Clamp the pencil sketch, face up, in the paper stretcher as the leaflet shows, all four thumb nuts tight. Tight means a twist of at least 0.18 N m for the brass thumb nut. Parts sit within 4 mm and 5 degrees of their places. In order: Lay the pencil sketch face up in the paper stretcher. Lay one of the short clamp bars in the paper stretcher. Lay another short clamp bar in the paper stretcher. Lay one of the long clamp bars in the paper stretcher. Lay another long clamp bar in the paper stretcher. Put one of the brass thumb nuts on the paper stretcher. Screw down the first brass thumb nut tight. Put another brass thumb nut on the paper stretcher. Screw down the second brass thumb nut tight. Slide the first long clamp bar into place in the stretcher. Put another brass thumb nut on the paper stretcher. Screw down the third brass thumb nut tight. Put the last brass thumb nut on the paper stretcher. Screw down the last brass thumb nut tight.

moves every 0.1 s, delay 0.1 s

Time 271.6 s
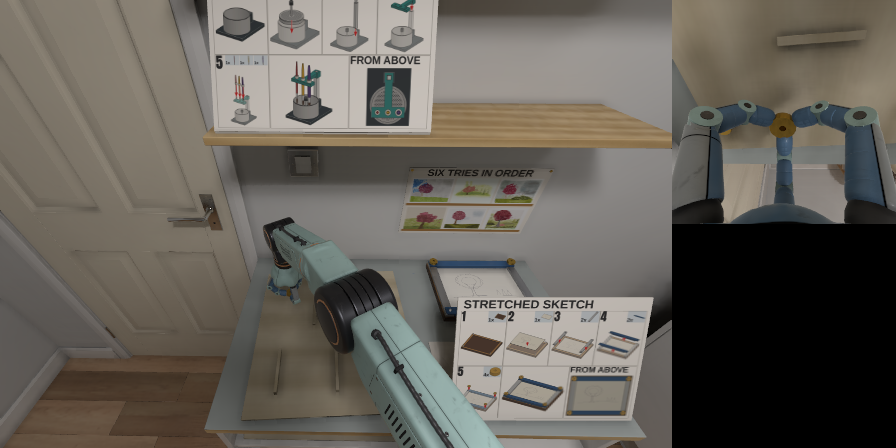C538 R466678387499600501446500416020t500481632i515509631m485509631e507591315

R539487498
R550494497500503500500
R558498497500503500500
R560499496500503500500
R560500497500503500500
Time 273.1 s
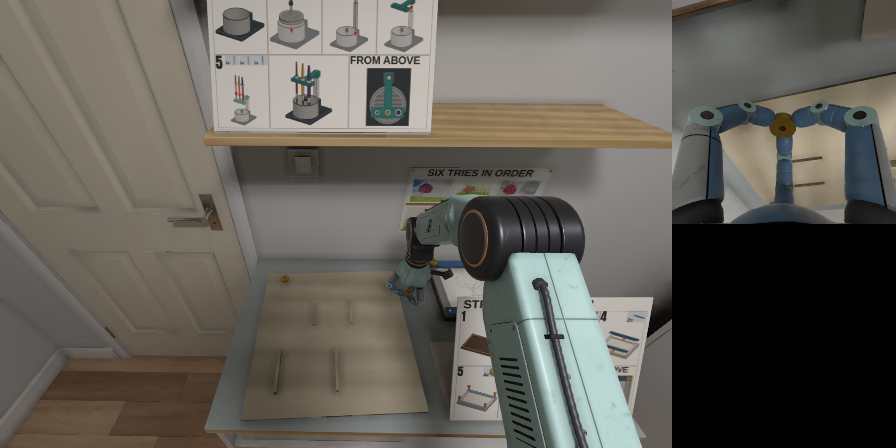C538 R557673380500600500433500426020t500481632i515509631m485509631e553555314

R559499497500504500500
R560500497500504499500i492495495m507494495
R560500496500503499500
R560500496500503499500
R559500496500503499500
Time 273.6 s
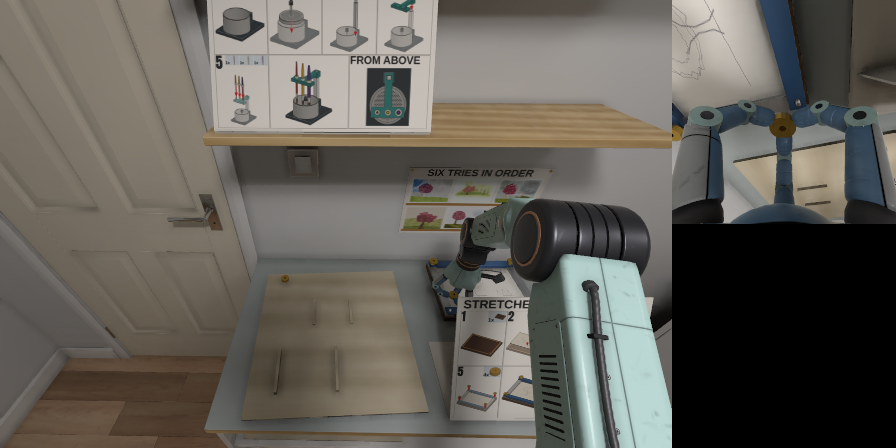C538 R589673378500600500428500430020t500481632i515509631m485509631e570556312

R560500496500503500500
R560500496500503500500
R560500496500503499500
R560500496500504499500
R559500496500504499500
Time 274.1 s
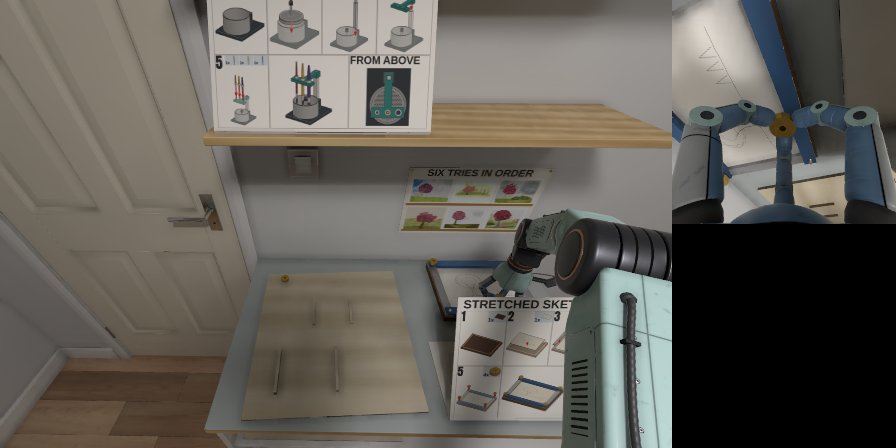C538 R625673375499600500424500436020t500481632i515509631m485509631e590566310

R558500496500503499500
R555501497500503499500
R544503497
R532504498500502500500
R518504499
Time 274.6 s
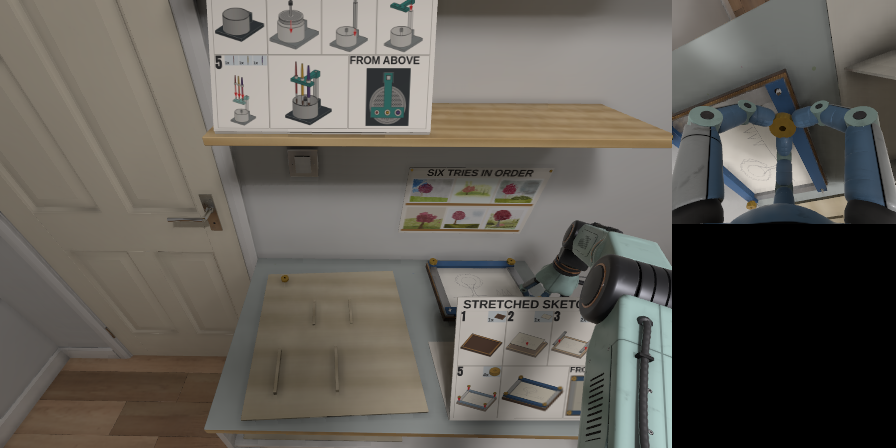C538 R650674373500600500421500439020t500481632i515509631m485509631e601578308

R508504500
hold
hold
hold
R500503500
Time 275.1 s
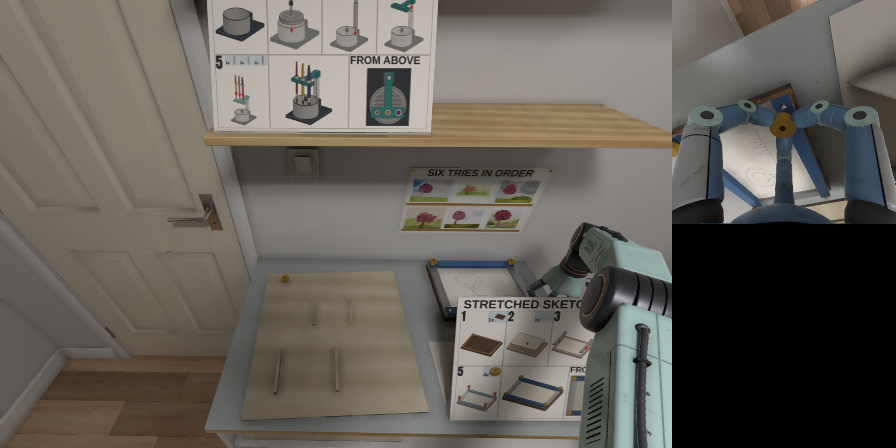C538 R653675373500600500420500440020t500481632i515509631m485509631e604584307

R500506500
R500509500
R500510500
R500510499t500508495m507494496
R500508500501500499500
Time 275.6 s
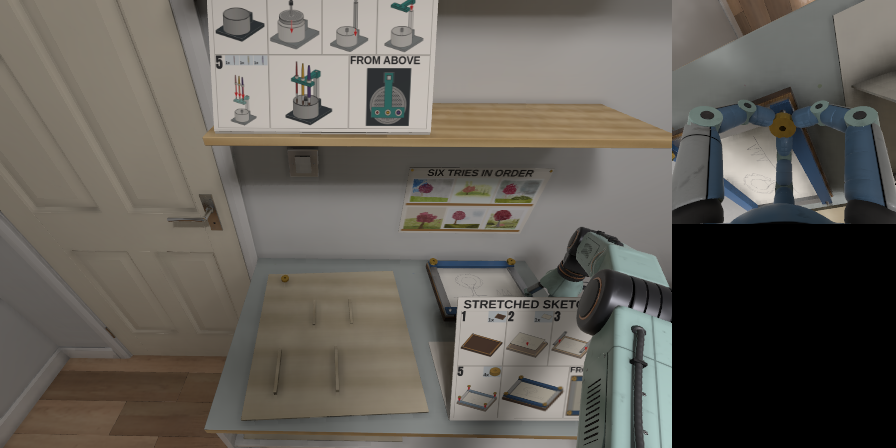C538 R653679373500600500420500440020t500481632i515509631m485509631e605586308

R500506500
R500504500500500500500
R500503500
R500504500i493494496
hold
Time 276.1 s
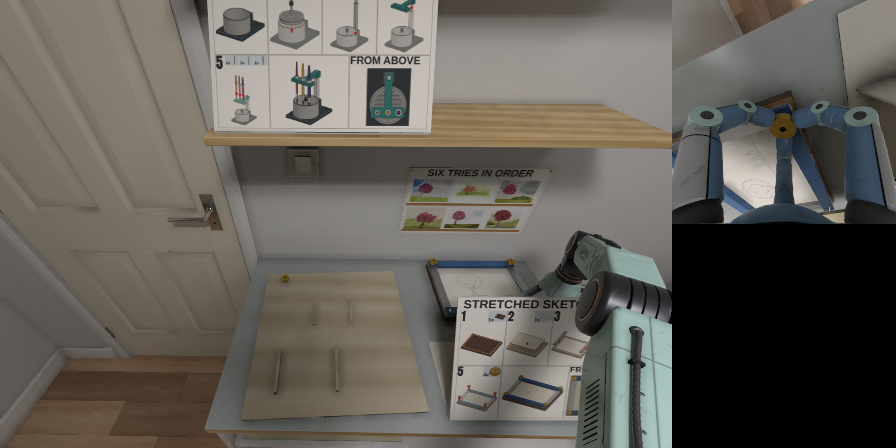C538 R653681373500600501420501440020t500481631i515509631m485509631e605587308

hold
R500501500
R500499500
R500495500
R500491500
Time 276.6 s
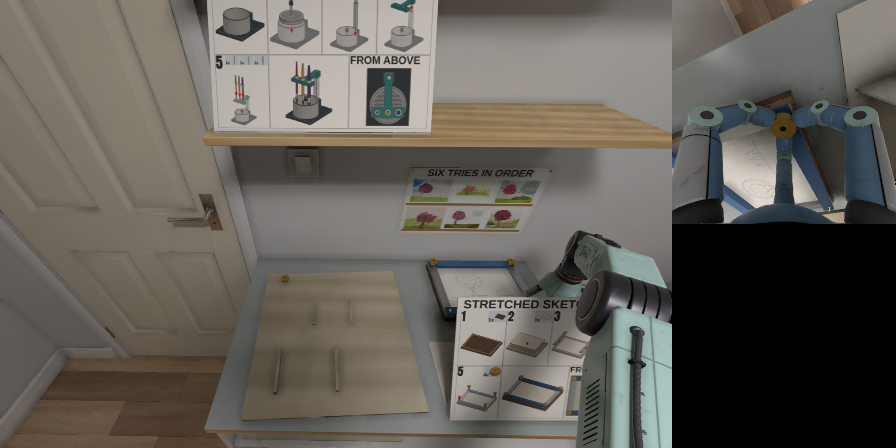C538 R653681373500600500420500440020t500481632i516509632m485509631e605587308

R500489500
R500489500
R500492500
R500495500
R500497500
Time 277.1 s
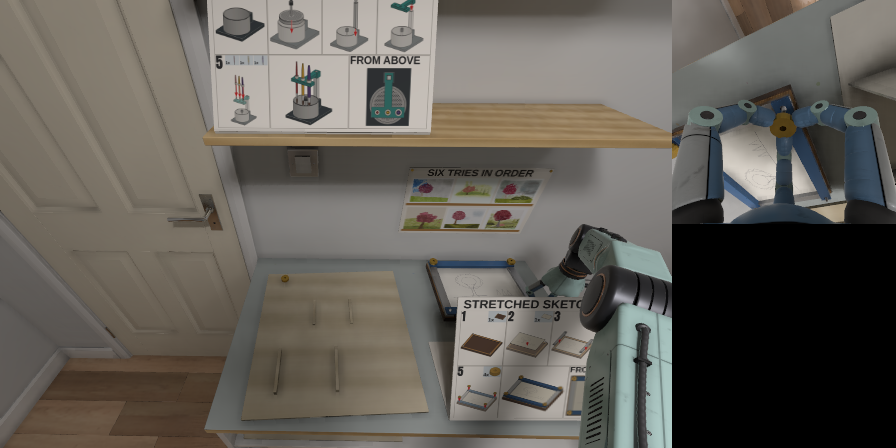C538 R653676373500600500420500440020t500481632i516509632m485509631e604583307

Rt500507496m506494496
hold
Ri493494496
R500501500
R500503500
R500505500
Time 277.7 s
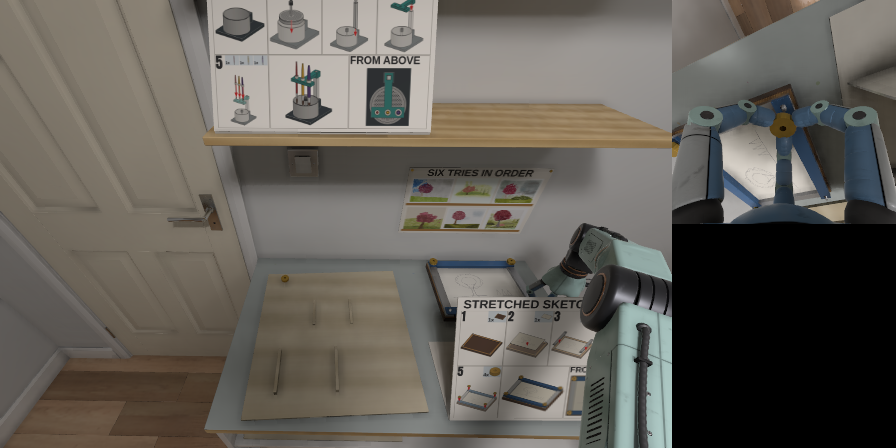C538 R653676373500600500420500440020t500481632i516509632m485509632e604583307

R500508500
R499510500t500506496i494495495
R499509500m505495496
R500507500t500506497i494495496
R500505500t500507496i494495496m506495496
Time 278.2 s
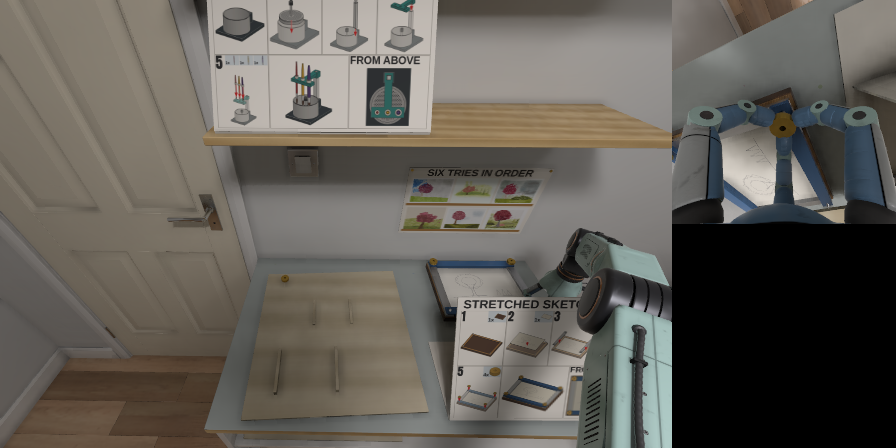C538 R653680373500600500420500440020t500481632i515509632m485509632e605586308

R500504500m507494495
R500503500i493494495
R500503500
Rt500508496
R501501500t500508495
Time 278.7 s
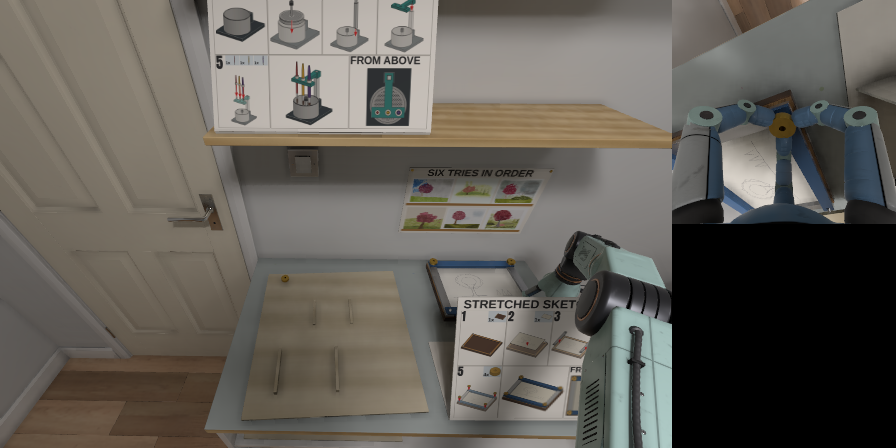C538 R653682373500600500420500440020t500481632i515509631m485509631e605587308

hold
hold
R501500500500523500500
R501500500500546500500
R500500500500554500500
R500500500501554500500
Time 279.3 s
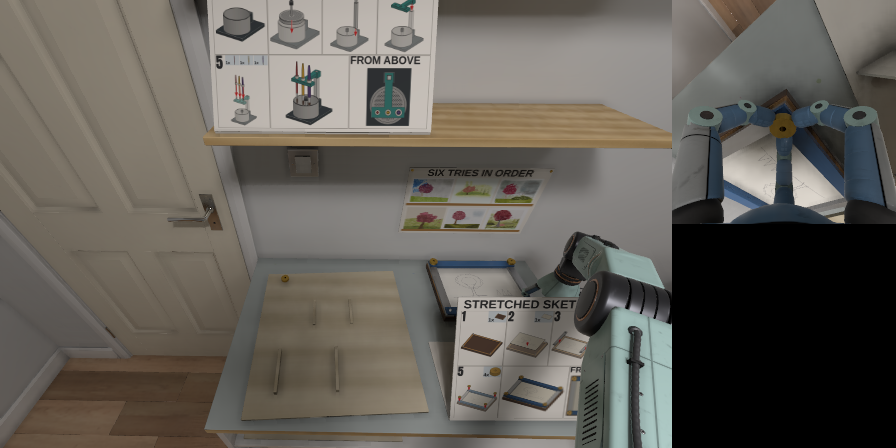C538 R653682373500600500405500469020t500481631i515509631m485509631e605587308

R500500500501554500500
R501500500500555501500
R500500500500555501500
R500500500500555500500
R500500500500554500500
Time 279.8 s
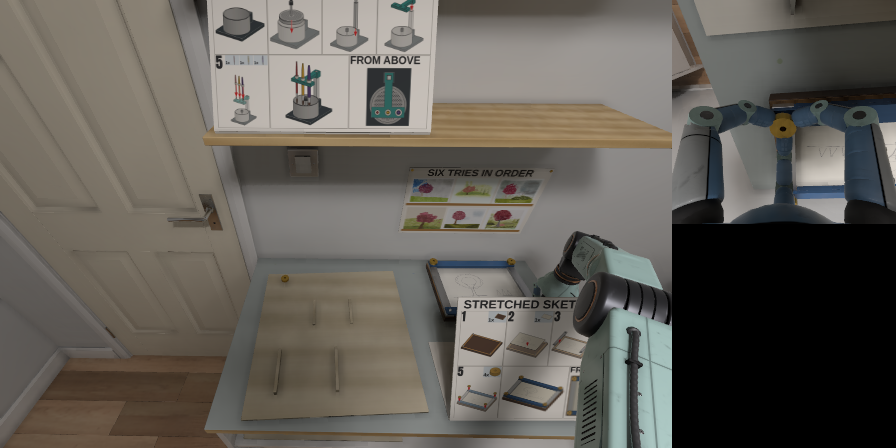C538 R653682373500600500431500573020t500481631i515509631m485509631e605588308

R500500499501554500500
R500500499501555500500
R500500500501555501500
R500500500500554501500t500507496m507492494
R500500500500554500500
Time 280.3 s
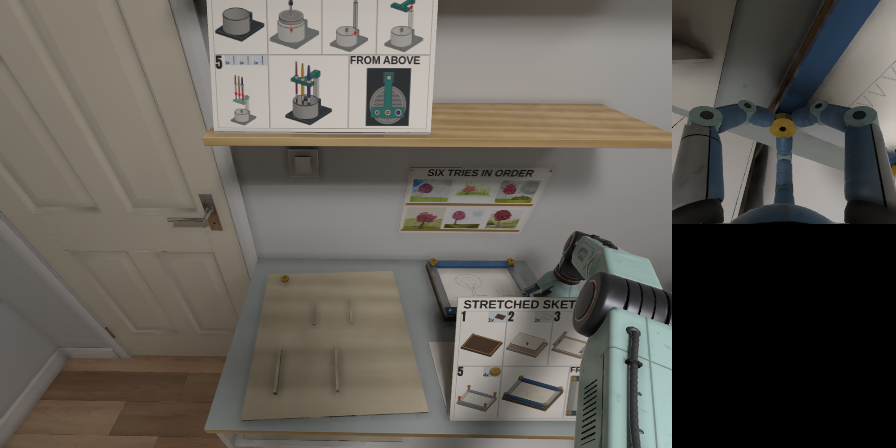C538 R653682374500600500517500599020t500481631i515509631m485509631e605588308

R500500500501554500500
R500500500501555500500
R500500500500554500500
R500500500500554500500
R500500500501555500500
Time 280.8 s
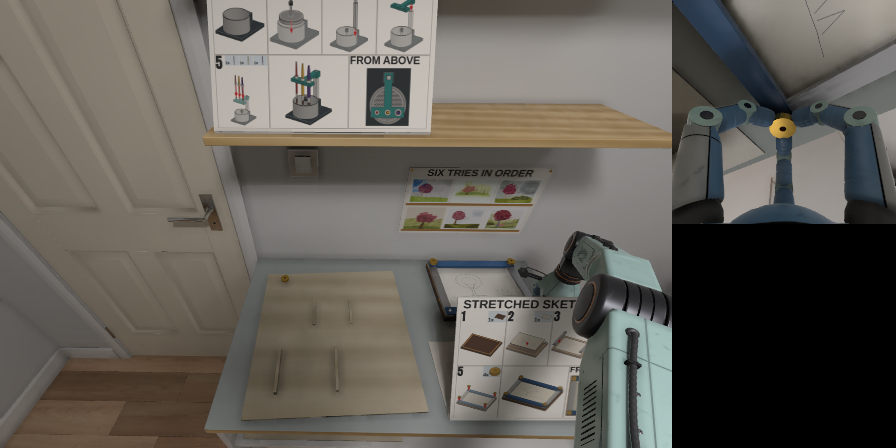C538 R653682374500600499593500537020t500481631i515509631m485509631e605589308

R500500500501555500500
R500500500501554500500
R500500500501555500500
R500499500500555500500
R500500500500555500500
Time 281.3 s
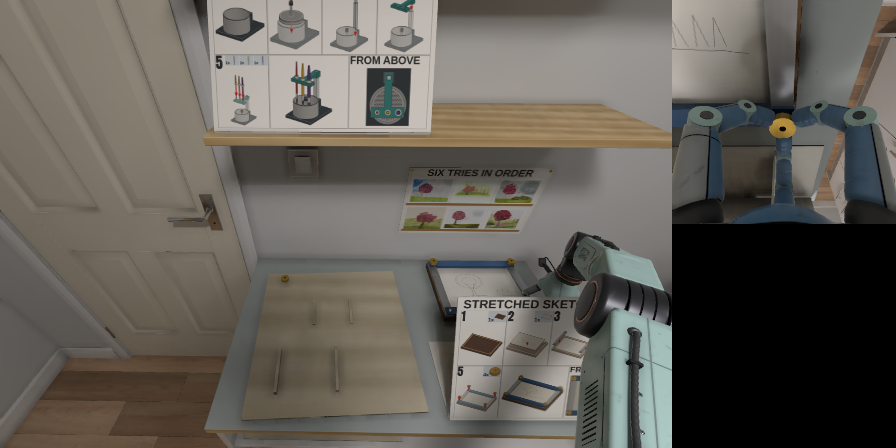C538 R653682373500600500580500440020t500481631i515509631m485509631e605588308

R500500501500554500500
R500499501501554500500
R500500500501555500500
R500500500500551500500t500505497i494496496m506495496
R501500501500531500500t500502499i498499499m502498499
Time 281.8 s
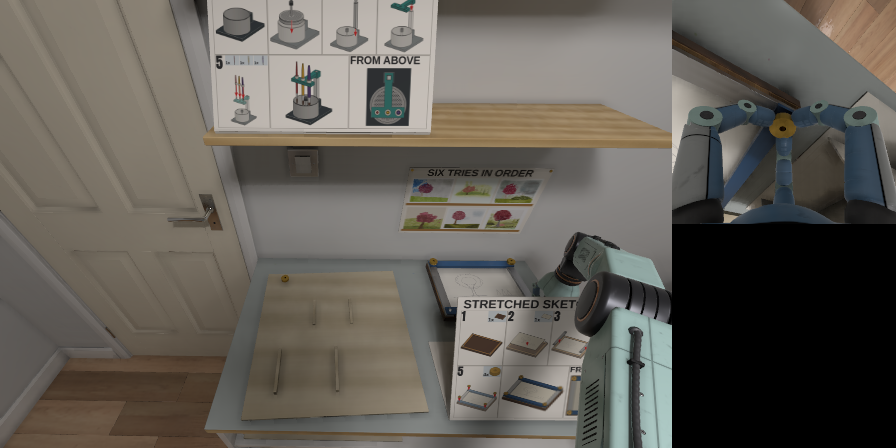C538 R653682373500600501489501401020t500481631i515509631m485509631e605587308

R501500501500511500500t500499500i501500500m499500500
Rt500497500i503501500m497501500
Rt500496500i504501500m497501500
R500500500
hold
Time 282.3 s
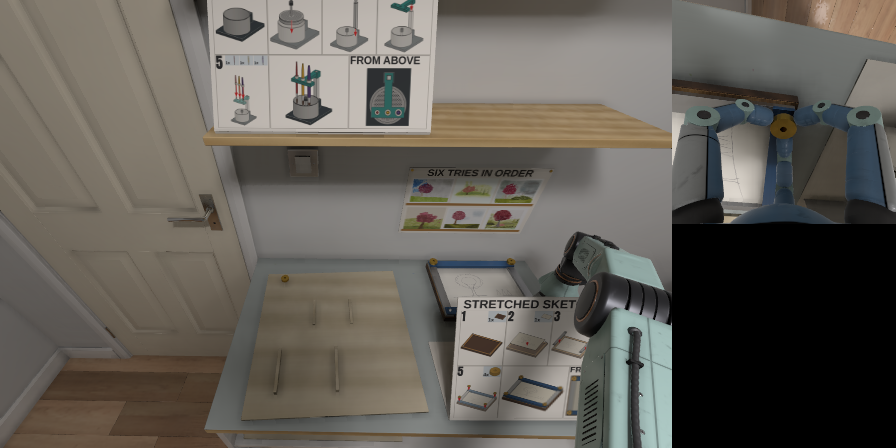C538 R653682373500600500462500408026t500478632i518510632m482511632e605588308

hold
R500500499500496500500i501501500m498501500
R500500500500477500500
R500500500500457500500t500499501m498501501
R500500500499448500500i501501501
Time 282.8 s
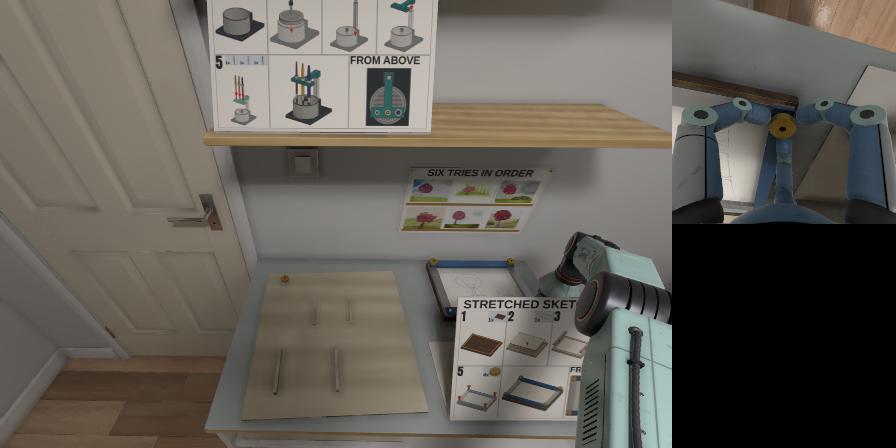C538 R653682373500600500485500401031t500476632i520511632m480512632e605588308

R500499500499445500500
R500499500500445500500
R500499500500446500500
R500500500500446500500
R500500501500446500500
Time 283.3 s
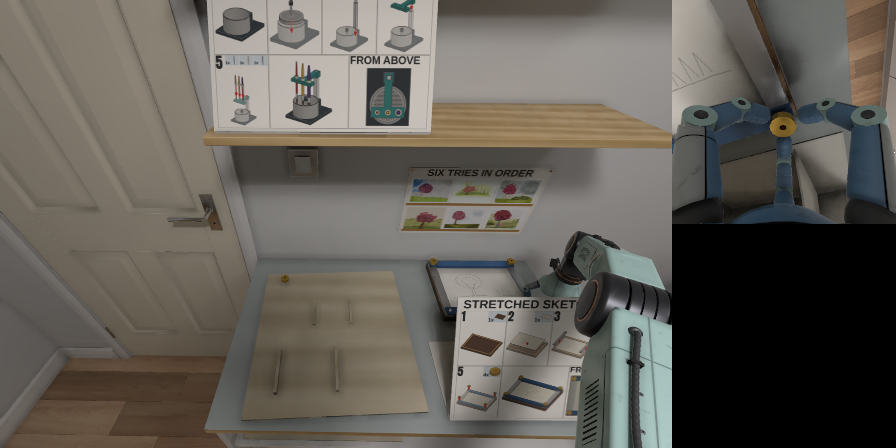C538 R653682373500600500576500435032t500475633i521512633m479512633e605588308

R500500500500445500500
R499499500499446500500
R499499500499446500500
R500500501500445500500
R500500501500446500500
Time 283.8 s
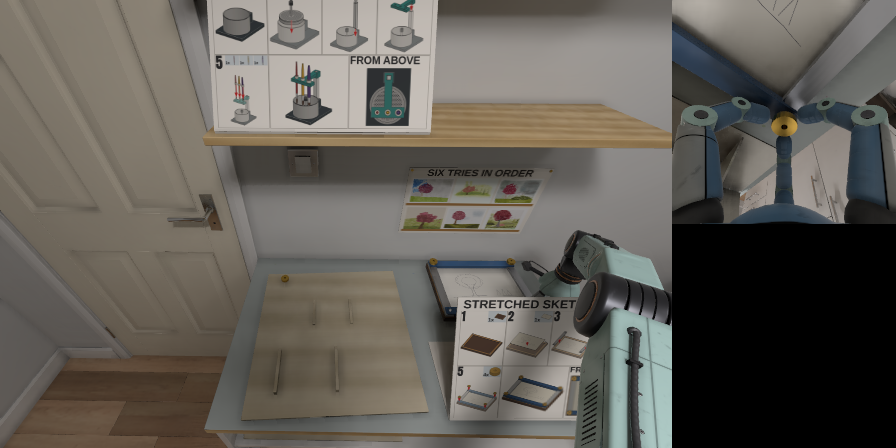C538 R653682373500600500595500532033t500475633i521512633m479512633e605588308

R500500500500446500500
R500500500500446500500
R500500500500445499500
R500500500500446499500
R499500500499446500500
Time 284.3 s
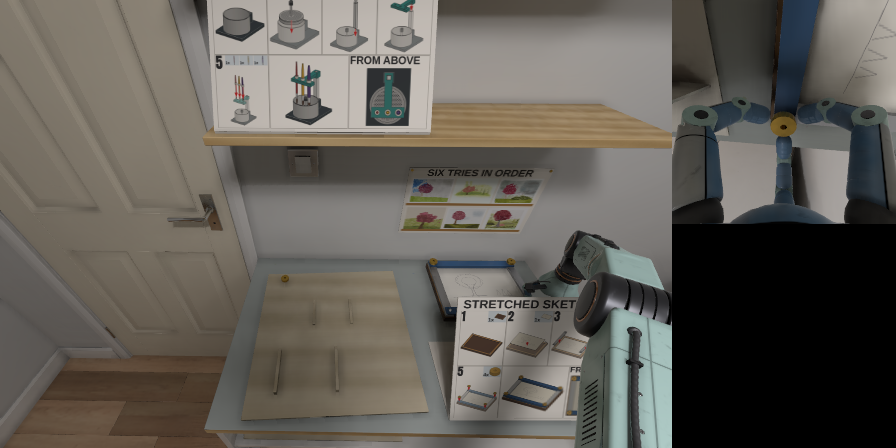C538 R653682374500600500531500595033t500475633i521512633m479512633e605588308

R500500500499445500500
R500500500499445500500
R500500500500446500500
R499500500500446500500
R500500500500446499500
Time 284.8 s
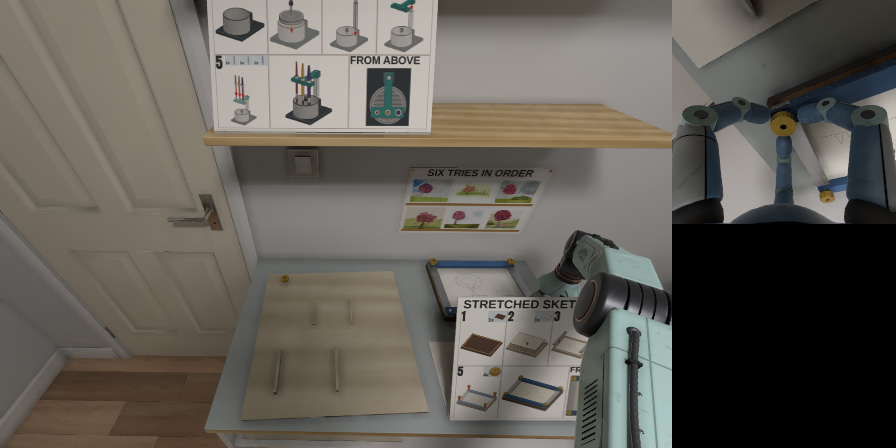C538 R653682374500600500435500576033t500475633i521512633m479512633e605588308

R500500500500446499500
R500500499499445500500
R500500499499445500500
R500500500500446500500
R500500500500449500500
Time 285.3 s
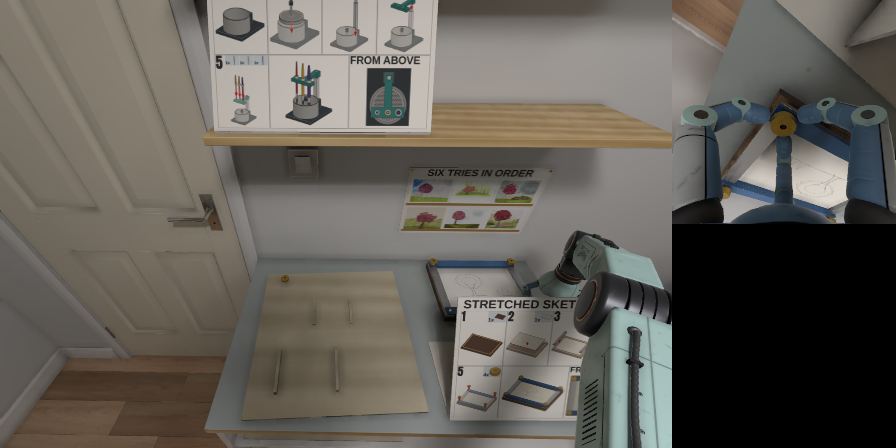C538 R653682373500600500401500484033t500475633i521512633m479512633e605588308

R500500500500468500500
hold
hold
Rt500506500i495498500m504497500
hold
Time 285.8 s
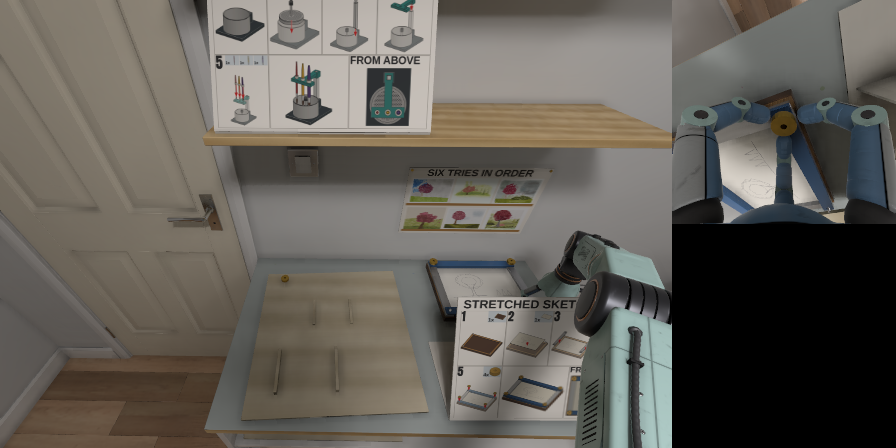C538 R653682373500600500420500439033t500475633i521512633m479512633e605587308

Ri495497500m504497500
Rt500500499i499499499m501500499
Rt500502498i496497497m504498497
Rt500504497i494496495m506497496
Rm506497496
Rt500506497i493496496m506497497
hold
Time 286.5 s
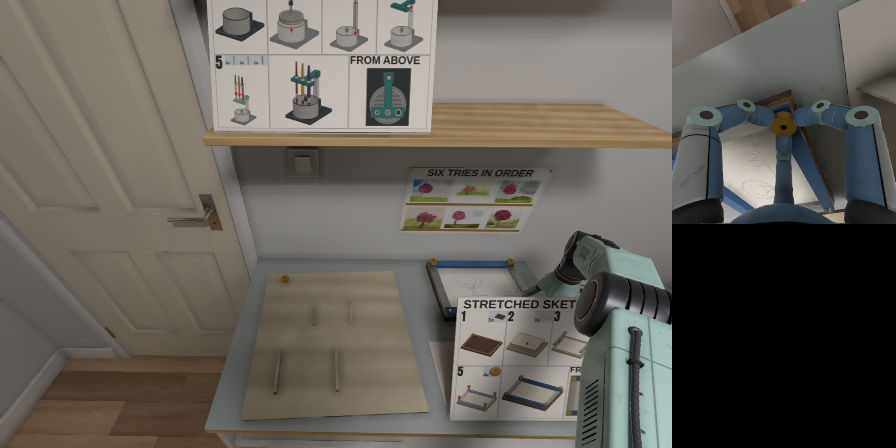C538 R653682373500600500420500440021t500481632i516509632m484509631e605588308

Rt500505498
hold
R499499500500503500500m506496497
R499500500500522500500
R500500500500543500500
R500500500500552500500t500505497i492497496
R500500500500554500500t500506497i491496495m507495496
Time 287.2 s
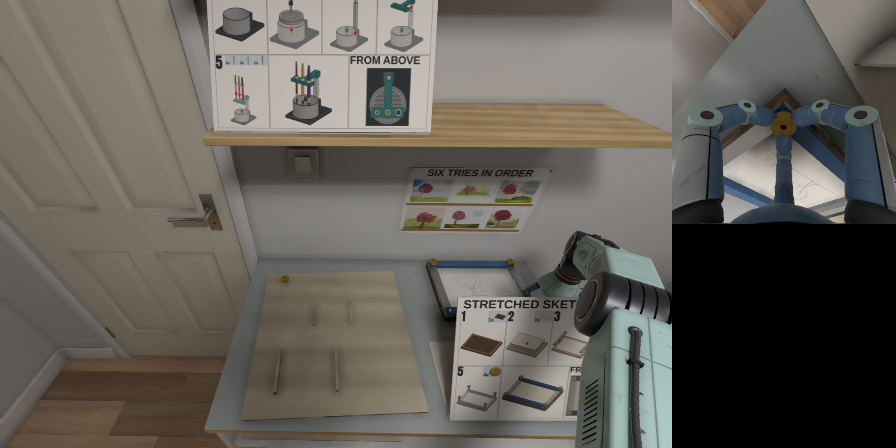C538 R653682373500600500402500479021t500481632i517509632m485509632e605587308

R500500500500555500500t500507496i490496494m508495495
R500500500500554500500i490495494m508494494
R500500500500554500500
R500499500501555500500
R500499500501555500500
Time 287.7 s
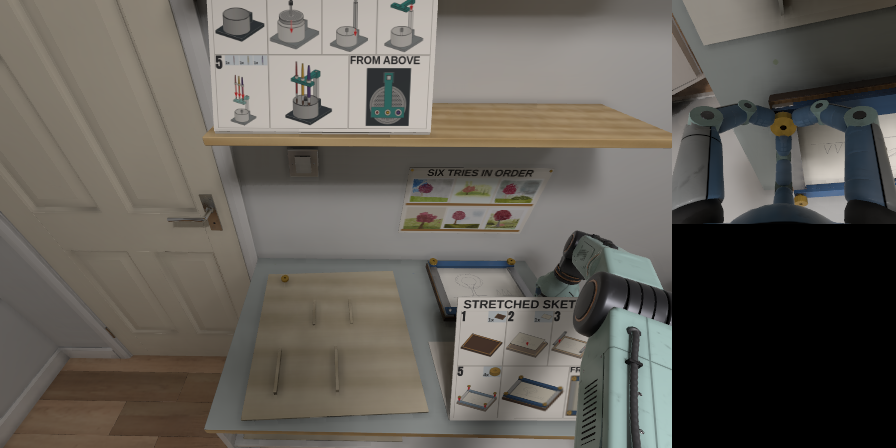C538 R653682373500600500431500572020t500481632i516509632m484508631e605588308

R500499500500554501500i491496495m508495495
R500499500500554501500
R500500500501555500500
R500500500501555500500
R500499500500554500500
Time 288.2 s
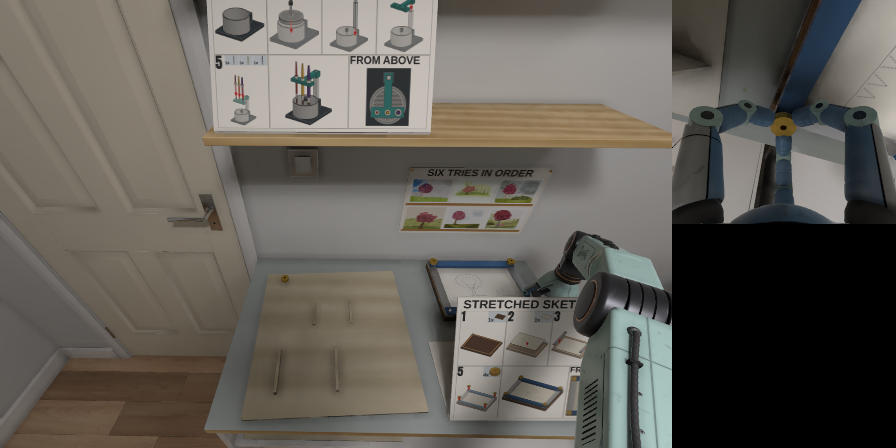C538 R653682374500600500527500596021t500481632i516509632m484509631e605588308

R500500500500554500500
R500500500501554500500
R500499500501554500500
R500499500500555501500t500505497i492496495m507494495
R500500500500555501500
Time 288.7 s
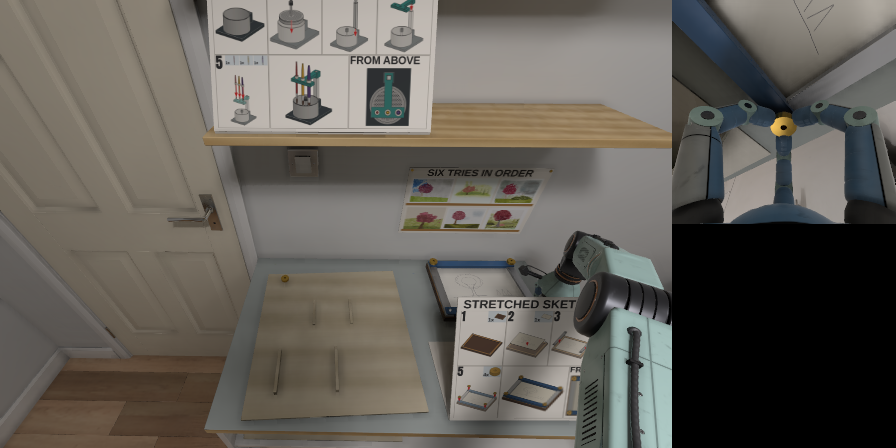C538 R653682373500600500599500517021t500481632i516509632m484509632e605588308

R500500500501554500500
R500499499501555500500i492497495m507495495
R499499500500555500500
R499500500500555500500
R499500500500554500500
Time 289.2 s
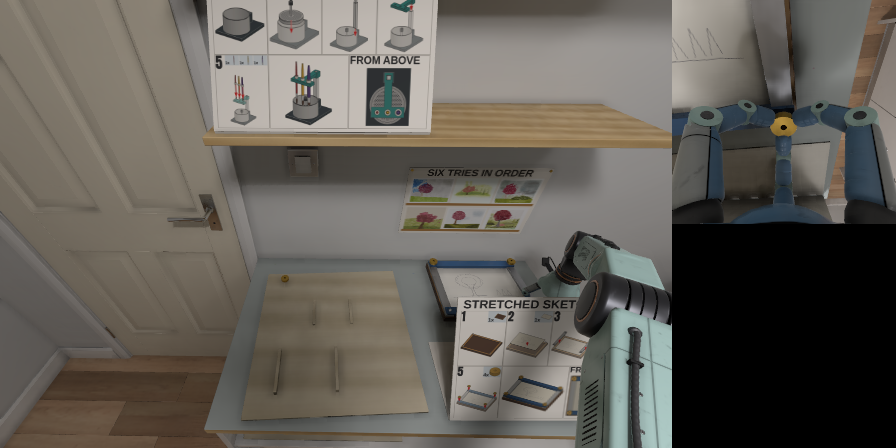C538 R653682373500600500566500425021t500481632i516509632m484509631e605588308

R499499500500554500500
R499499500500555500500
R499499500501555500500t500506497i491495495m508494495
R499499500501551500500t500505498i493497496m506496496
R499499500500532500500t500502499i497499499m502498499
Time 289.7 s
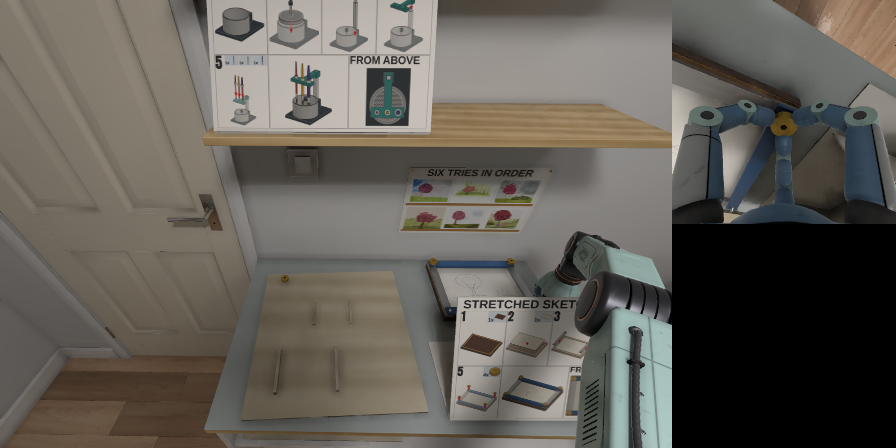C538 R653682373500600501480500402021t500481632i516509632m484508631e605587308

R500499500500511500500t500499500i501501500m499501500
Rt500497500i502502500m497502500
R500500500t500496500i503502500m496502500
Rt500497499
Ri502502500
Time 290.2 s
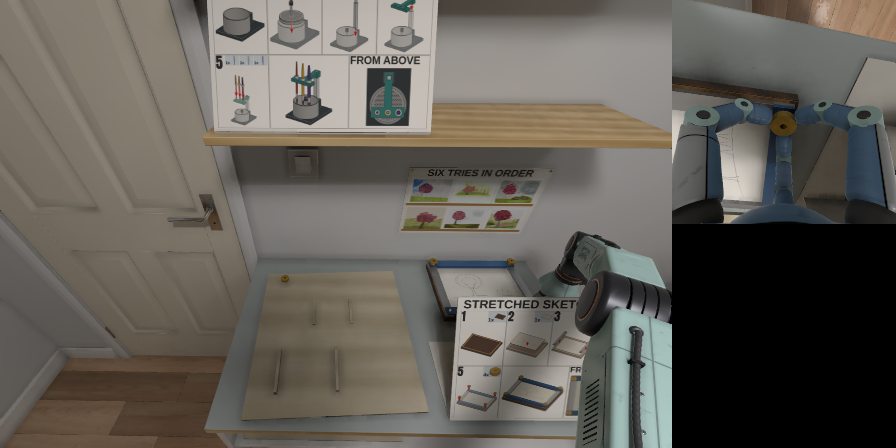C538 R653682373500600500462500407028t500477632i519511633m481510632e605587308

Rt500499500i502501500
R500500500500496500500m499501501
R500500500499477500500
R500500500499457500500
R500500500500448500500m499501500
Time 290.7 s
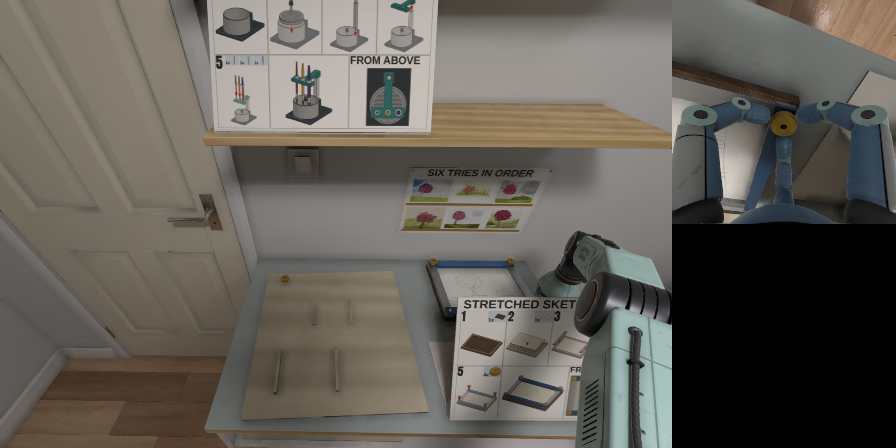C538 R653682373500600500485500401032t500476632i521512633m480512633e605587308

R500500500500446500500
R500500500500445500500
R500500500500445500500
R500500500500446500500
R500500500500446500500
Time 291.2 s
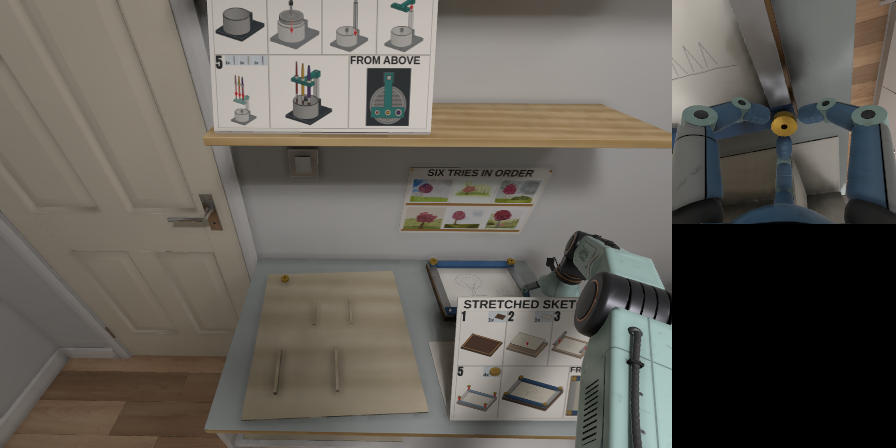C538 R653682373500600500577500436033t500476632i521512633m479512632e605588308

R500500500500446499500
R501499500500445499500
R500499500499446500500
R500500500499445500500
R500501500499446500500
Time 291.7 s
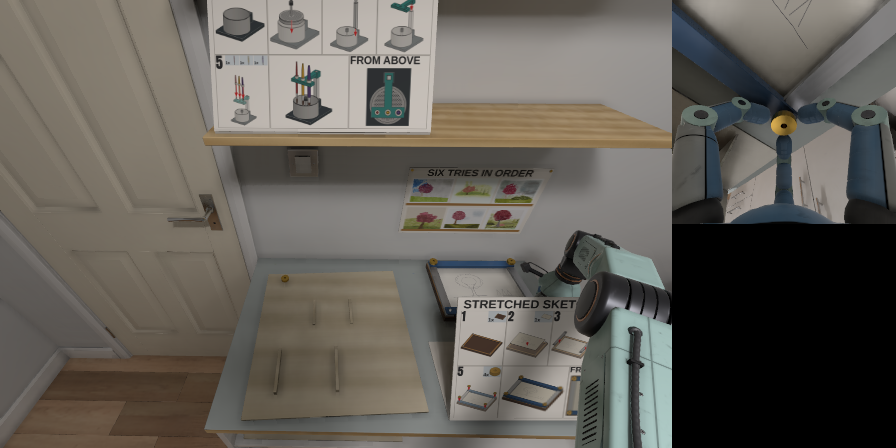C538 R653682373500600500595500532033t500476632i521512633m479512632e605588308

R500500501500446500500
R500500501500446500500
R500500500500445500500
R499500500500445500500
R500500500500445499500
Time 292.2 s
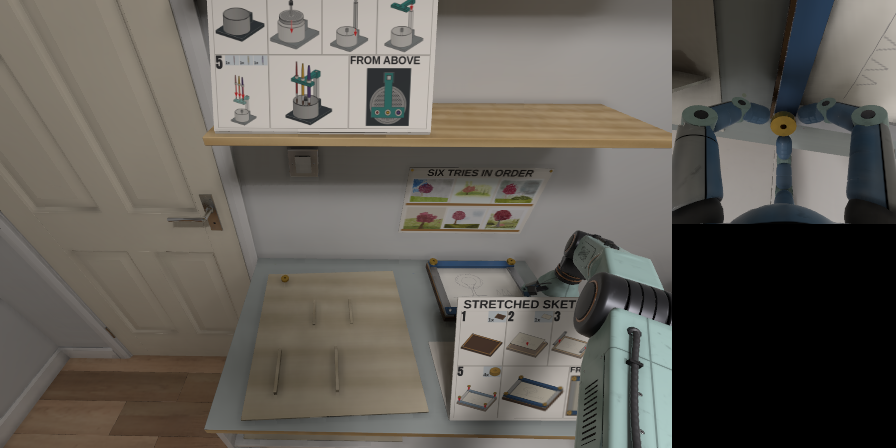C538 R653682374500600500522500598033t500476632i521512633m479512632e605588308

R500500500499445499500
R499500500499445500500
R499500500499446500500
R500500500500446500500
R500500500500446500500
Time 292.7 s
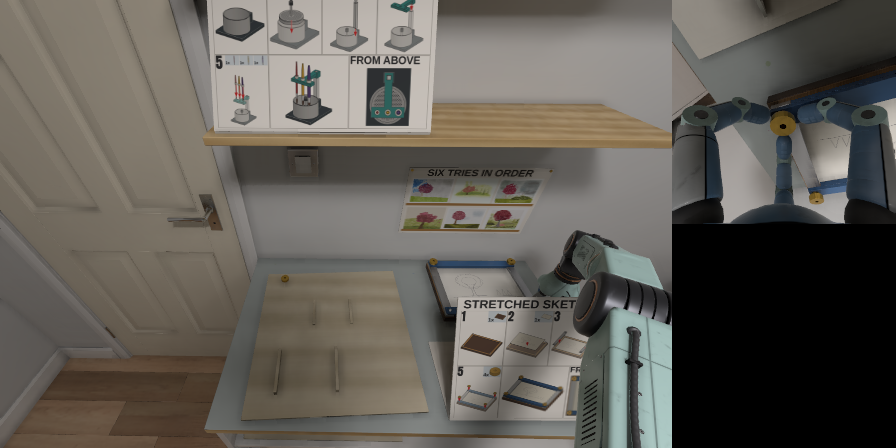C538 R653682374500600500428500569033t500476632i521512633m479512632e605588308

R500500499500446499500
R500500499500446499500
R500500500499445500500
R500500500499445500500
R500500500500450500500
